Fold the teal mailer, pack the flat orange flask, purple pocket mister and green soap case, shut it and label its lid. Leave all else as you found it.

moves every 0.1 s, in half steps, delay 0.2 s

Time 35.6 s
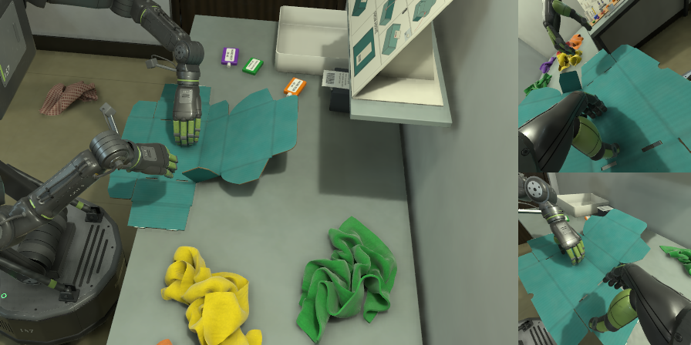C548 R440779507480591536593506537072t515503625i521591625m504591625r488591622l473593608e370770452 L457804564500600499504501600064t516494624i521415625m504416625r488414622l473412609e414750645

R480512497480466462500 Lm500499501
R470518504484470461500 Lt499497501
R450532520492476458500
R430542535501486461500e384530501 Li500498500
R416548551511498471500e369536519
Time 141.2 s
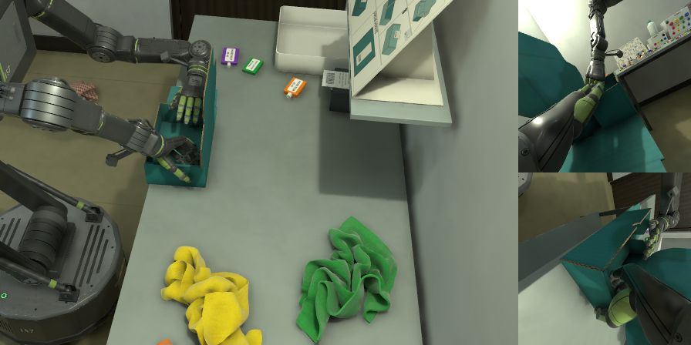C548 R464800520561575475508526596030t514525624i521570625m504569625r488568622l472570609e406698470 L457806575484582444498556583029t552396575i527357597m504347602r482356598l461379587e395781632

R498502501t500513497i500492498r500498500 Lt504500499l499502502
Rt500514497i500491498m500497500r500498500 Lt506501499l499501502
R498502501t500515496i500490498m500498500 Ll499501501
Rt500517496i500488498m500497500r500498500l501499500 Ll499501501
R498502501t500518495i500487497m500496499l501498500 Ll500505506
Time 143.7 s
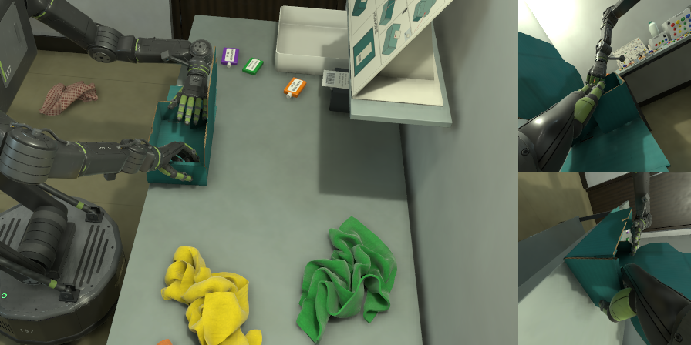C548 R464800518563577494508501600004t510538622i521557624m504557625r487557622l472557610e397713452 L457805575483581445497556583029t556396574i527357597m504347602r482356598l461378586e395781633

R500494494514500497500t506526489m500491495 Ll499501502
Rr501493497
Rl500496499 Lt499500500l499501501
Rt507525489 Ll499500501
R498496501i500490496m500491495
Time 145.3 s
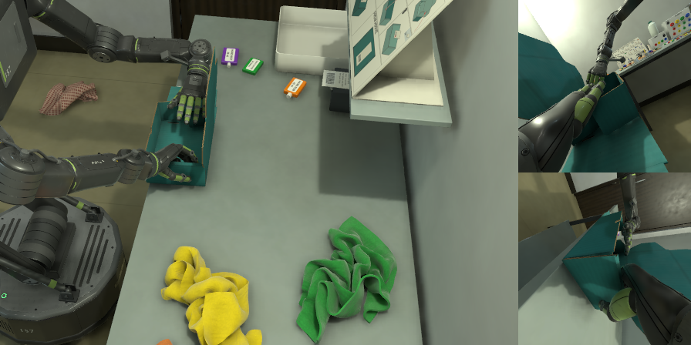C548 R463799517564577502508491599004t510537623i521555624m504557624r487558622l473559610e391721445 L457805575484582444498556583030t557396574i527357597m504347602r482356598l460376585e395781633

R497508503485500488500t507517494i499495498m501493496r501494497l499496499 Ll499502501
R495512504487500488500t506515495i499495498r501495498
R495514504490502491500i500496498m500494497 Lt500500501
R497518503496502495500t505514495r501497499l501500500
R496522501501500496500t505514496 Lt501500500
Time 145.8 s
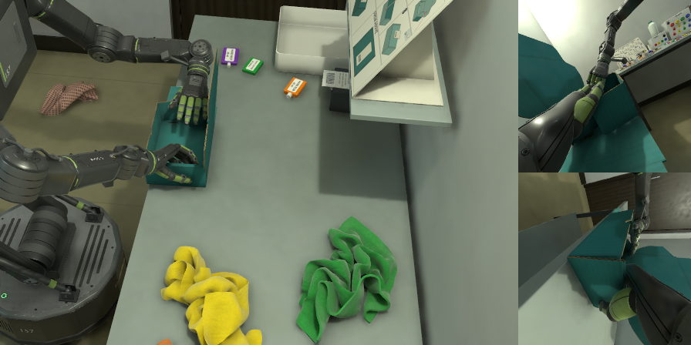C548 R464800517571571494508501600004t511537623i521556624m505556624r488556621l471556609e392721447 L457805575483582445497556583029t554396574i527357597m504347602r482356598l460378586e395781632

R494524502t505514496i500498500m500495498r500498499 Ll500499500
R494528502499500498500t505516495i499496499m500499500r500499500l501499500 Lt502501500
R494532500 Ll501501501
R494532500499498496500 Lt501501500l500503503
Ll500502502
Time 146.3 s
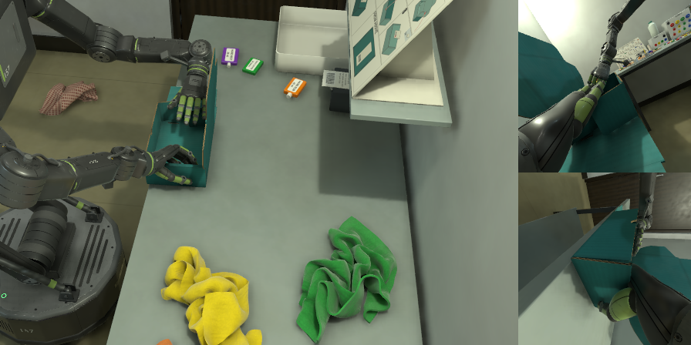C548 R464801517573568492510502600005t511535624i521555624m504555624r488556621l473556609e392725446 L457805575483582445497556583029t556396574i527357597m504347602r482356598l460376584e395781632

Rr500498499 Ll500502503
Ri500497499
Rt506516495 Lt503501501l500501502
Lt503501501l499501501
R496526499501496496500 Lt500500501l499501500
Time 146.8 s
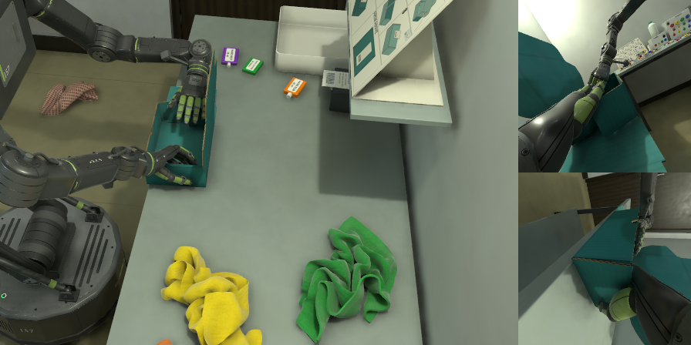C548 R464802517572569492510502600005t511535624i520555624m504556624r488556621l473556609e392724447 L457805575483582445497556583030t556396574i527357597m504347602r482356598l461378586e395781632

R496520499 Ll499501500
R497514499501496496500 L500496500t501500500
R497508499 L500478500t501500500l500502502
R497502497501496496500 L486462515
R499496496501496497500t505515495 L462458548l500499500
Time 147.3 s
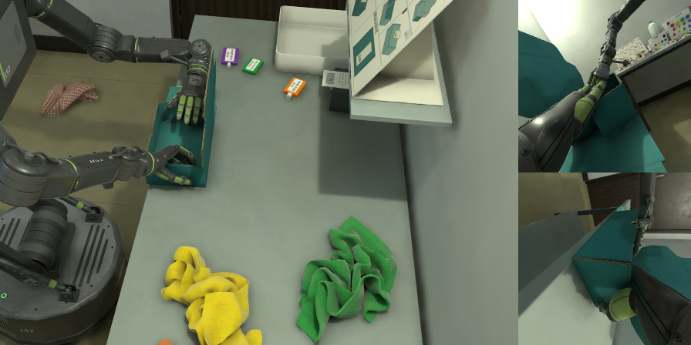C548 R464802517572569492509502600005t511535624i520555624m504556624r488556621l473556609e392724447 L457804575482582445497555583030t558397575i527357597m504347602r482356598l460378586e395781633

R493494498i500495498 L439464573500502500500t498499500
R484496502501500497500t503512496i500496498r500499500 L431472586500504500500l500498498
R478498504501502497500t503513495i500495498r500498499 L428476589
R477498502499504498500t504514495m500497499 L426478592t501500500
R477496502t504516495i500494498m500496499 L442484569501504502500
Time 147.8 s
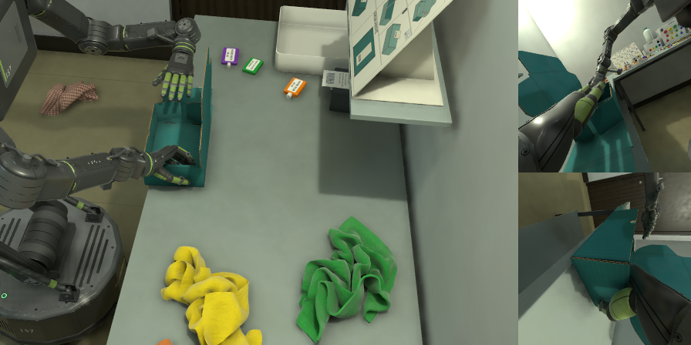C548 R462801517572569493508502600005t512536624i521556624m504557624r488556622l473556609e391723445 L444796592482582446498555584030t556396575i527357597m504347602r482356598l460377586e385783644

R479498501502502499500 L473492533t499500500
R485500499502502499500t503515495 Lt497499500
L499498498
Lt499499500
R498498501m500496498
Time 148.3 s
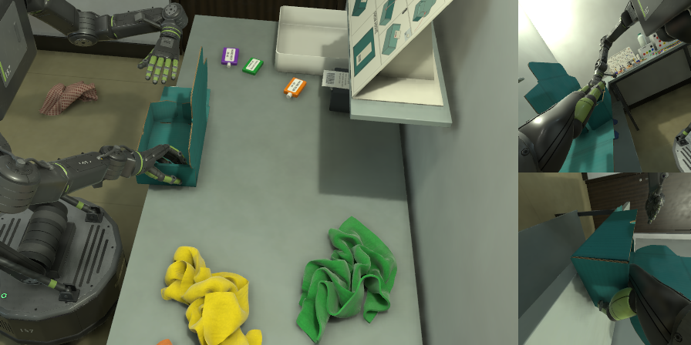C548 R457801517572568491510502599005t512536624i521556624m504556625r487556621l473556609e388725443 L435793603480582446499555584029t556396575i527357597m505347602r482356598l460377585e375783654

hold
R498498501
Lt501500500
R498500501 Lt499500500
hold
hold
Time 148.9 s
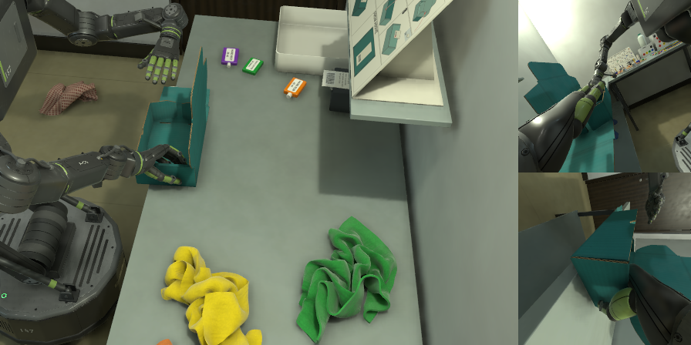C548 R457801517572569491510502599005t512536624i521556624m504556624r487556621l473556609e388724443 L434793603480582446499555584029t556396574i527357597m505347602r482356598l460377585e375783654

hold
Lt511508504i499505505m500502502
Lt523532520i497515515m500512511r501505506l501501502
Lt514562538i496523520m499526518r503513512l504506507
Lt479584544i496531520m499533518r504527519l508512513
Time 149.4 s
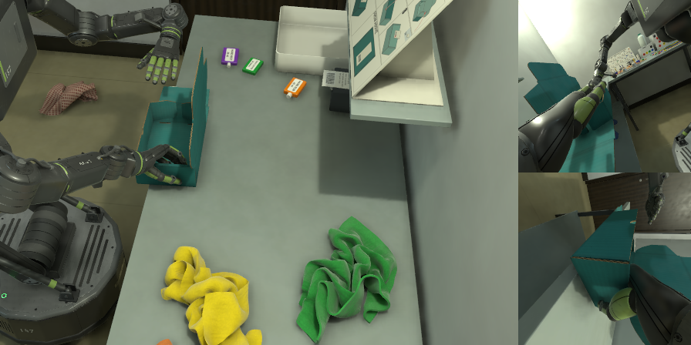C548 R457801517572569491510502599005t512536624i521556624m504556624r487556621l473556609e388724443 L435793603480582446499555584032t562401577i526360600m505348604r482356598l460377585e375783654

Lt441584529i497522512m500528511r503524515l509513512
Lt450551512i499513506m500518505r502518509
Lt467527498m500511502r501513505l503504503
Rt502515495l501499500 Lt489511497i500502501l502505503
Lt494506498
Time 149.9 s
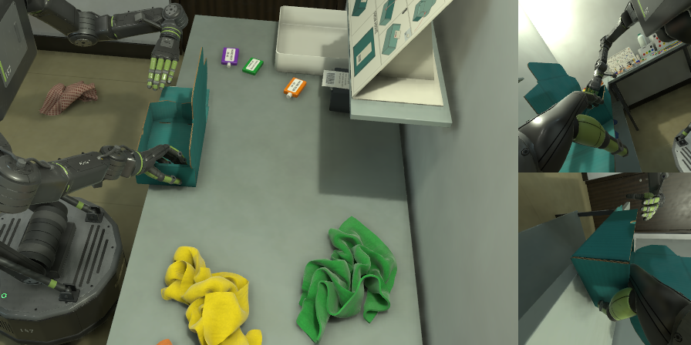C548 R457801517572569491510502599005t512536624i521556624m504556624r487556621l473556609e388724443 L435793603480582446499555584096t523505625i521393623m504389625r487387620l470391599e375783654

Ll502503502
Ll501500501
hold
Rt503523491i499490497m501493497r501497499e495514498
Rt504529487i499487495m501492496r501496499l500498499e487526492
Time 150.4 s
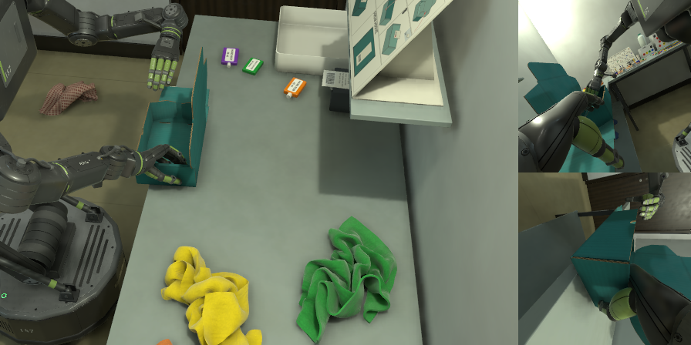C548 R457801517572569491510502599005t511536624i521556624m504556624r487556621l473556609e388724443 L435793603480582446499555584096t515513623i521394624m504393625r487393622l472395602e375783654

Rt505530486i499486494m501491495e484530491
Rm500491496e482534491
Rr500496498e480538492
Rl501499500e481538494
R500498500e481538494
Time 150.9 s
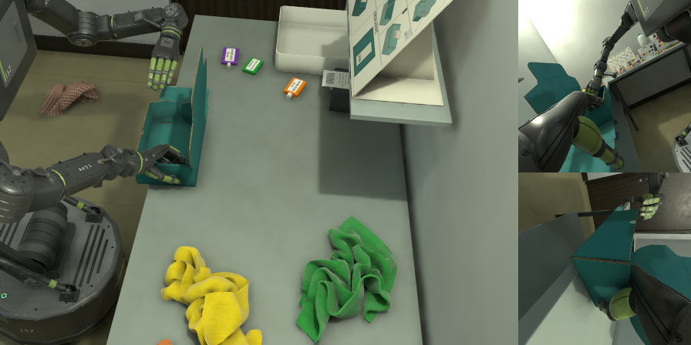C548 R457801517572569491510502599004t511537624i521555624m504556624r488556622l473555609e386730442 L434793603480582446499555584096t515513623i521394624m504393625r487393622l472397603e375783654

Re479540495
Re480538497
Re478542499 L498498501
Re479542501
Re477542502
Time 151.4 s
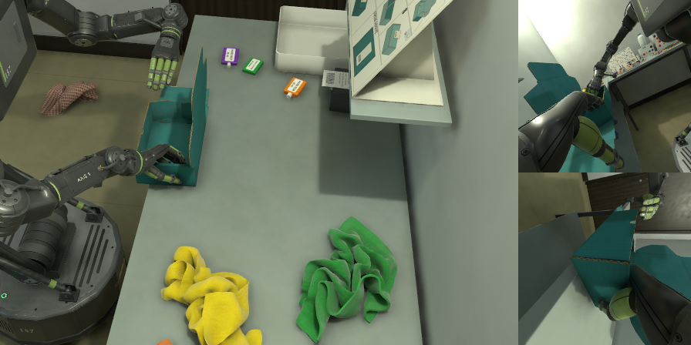C548 R457801517572569491510502599004t511537624i521555624m504556624r488556621l473556609e381739440 L434793603480582446499555584096t515513623i521394624m504393625r487393622l472397603e375783654

Re478542504
R500498500e479544505
Re477546508
Re477548512
Rt502519493i500492496m500494497r500498499l500499500e479540512
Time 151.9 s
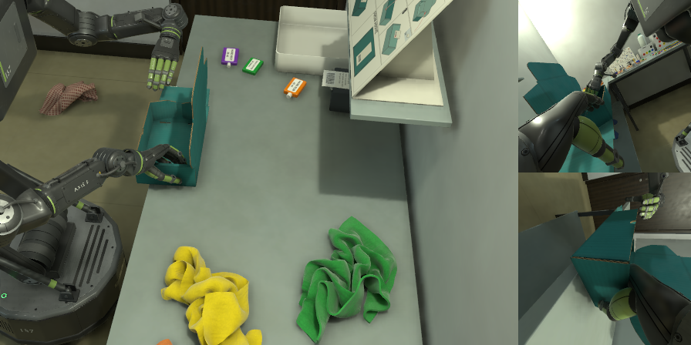C548 R457801517572569491510502599004t511537624i521555624m504556624r488556621l473556609e375750441 L434793603480582446499555584096t515513623i521394624m504393625r487393622l472397603e375783654

Rt500503499i500499499m500499499r500499500l500499500
R498498501501502497500t500498500i500502500m500502500r500502500l500502500
Rt500497500i500504500m500504500r500504500l500504500
Rt501493500i500508501m500508501r500508500l500510500
Rt503479500i500520501m500519501r500514500l500517500
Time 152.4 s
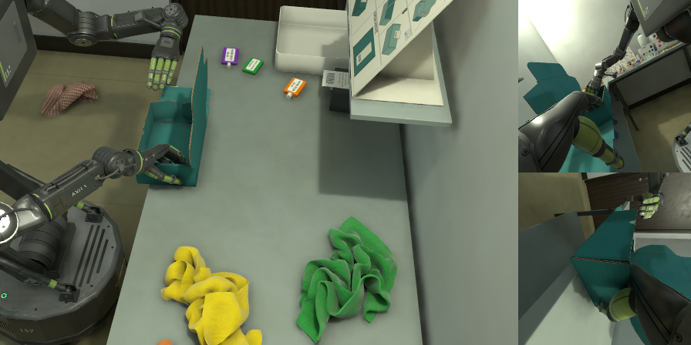C548 R457801517572568491511502599008t511534624i521557624m504557624r487557621l473557609e371758443 L434793603480582446499555584096t515513623i521394624m504393625r487393622l472397603e375783654

Rt503475500i500522501m500524500r500520501l499522501
Rt502482500i500519500m500518500l499521500
Rm500510500r500512500l500513499
Ri500504500r500508499
hold
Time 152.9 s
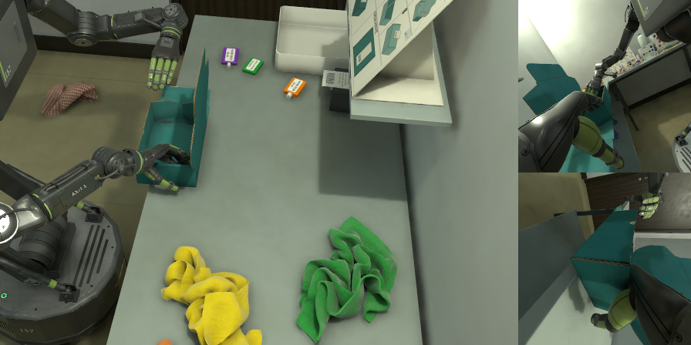C548 R457801517572568491511502599059t514509624i521583625m504583625r487579622l472585610e371758443 L434793603480582446499555584096t515513623i521394624m504393625r487393622l472397603e375783654

Rl500501500
R499494498500498500500
R499482498500496500500
R498468501500496500500
R496458501
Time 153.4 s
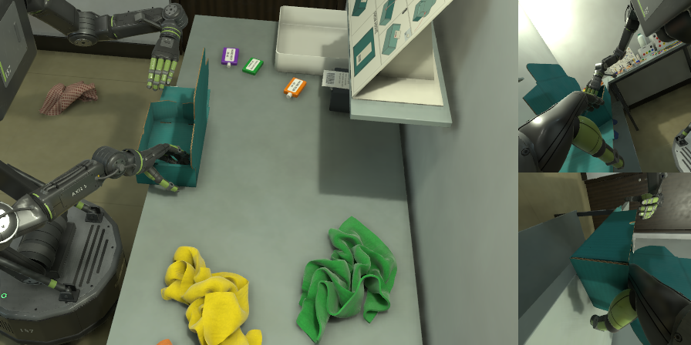C548 R457800517572569492510502599063t514508624i521585625m504585625r487586621l473588609e371757443 L434793603480582446499555584096t515513623i521394624m504393625r487393622l472397603e375783654

R495446504500498506500
R493432505502500518500
R488428508504504530500
R486446514505508543500
R484466521508510552500
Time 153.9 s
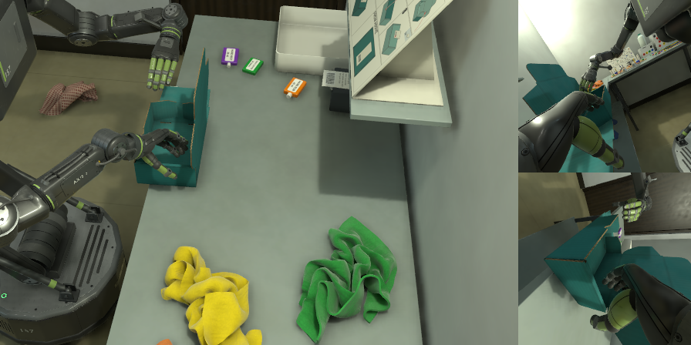C548 R456787518565575493509501600063t514508624i521585625m504585625r487586621l473588609e374750441 L434793603480582446499555584096t515513623i521394624m504393625r487393622l472397603e375783654

R483480523509512554500
R483486523509512554500
R483488525509512554500
R491492539507508549500
R507506574503496533500
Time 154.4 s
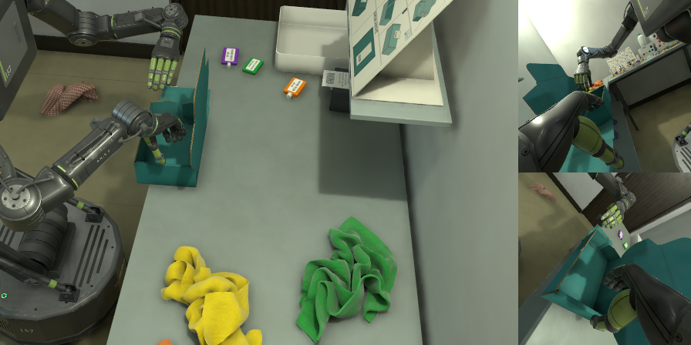C548 R450780524521598495519500598063t514508624i521585625m504585625r487586621l473588609e387744447 L435793603480582446499555584096t515513623i521394624m504393625r487393622l472397603e375783654

R515514586502490518500
R510508552500492506500
hold
hold
hold
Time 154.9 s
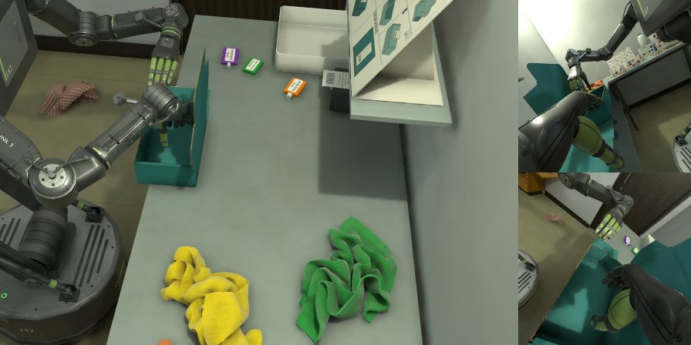C548 R451782539499600498515502599063t514508624i521585625m504586625r487586621l473588609e400745462 L435793604480582446499555584096t515513623i521394624m504393625r487393622l472397603e375783654

hold
hold
R499500498
hold
R499498498
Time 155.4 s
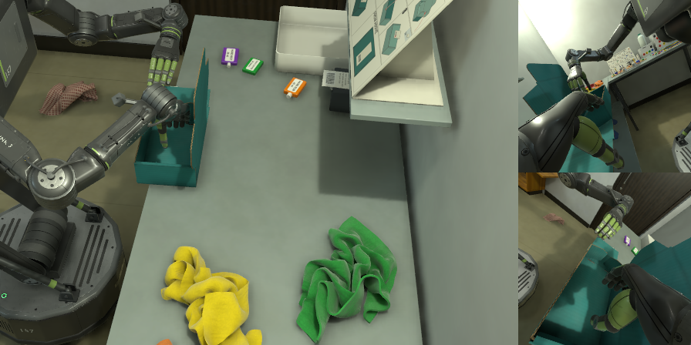C548 R451782539500600498515502599063t514508624i521585625m504585625r487586621l473588609e400745462 L434793604480582446499555584096t515513623i521394624m504393625r487393622l472397603e375783654

hold
hold
R497536499 L503498497507480502500t500496501i500505501m500504500r500503500l500503502
R499574498 L508498493515460505500t500488502i500517502m500512500r500512500l500510505
R499588498 L512496492520454508500t500486501m500512500
R499580498e489530506 L512496492520454508500t500487500i500512500m500512500r500511500l500510504
